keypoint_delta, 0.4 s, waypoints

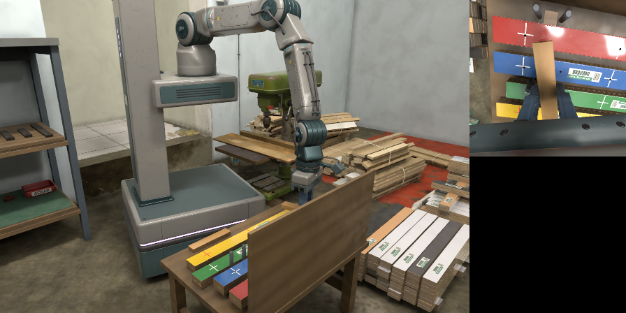R 197 469 885, -1 100 0, -56 -1 -83, 24. Base. Camera 831, 0 33 94, 100 1 0

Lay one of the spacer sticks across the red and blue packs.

R528499481490500476510500522
